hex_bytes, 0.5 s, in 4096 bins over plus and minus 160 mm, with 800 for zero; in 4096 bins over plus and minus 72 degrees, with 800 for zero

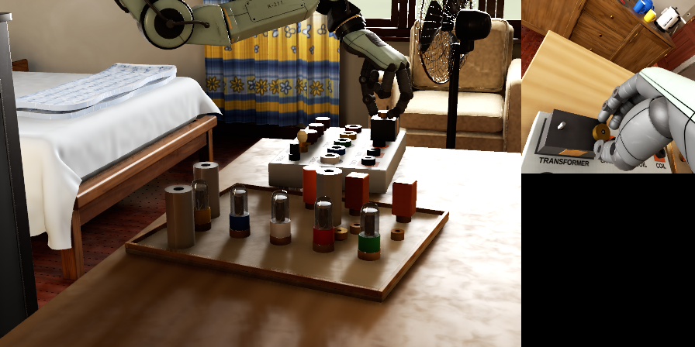R 247 320 1542, 0 100 -1, 79 0 -62, 26, tips 18 33 148, 31 78 150, 8 78 148, -13 52 67. Camera 433, -1 28 96, 100 2 0

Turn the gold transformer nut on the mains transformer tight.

7F87FC7FC8027F83FFBE980D7F180C7F482880080081A80D8017D988D
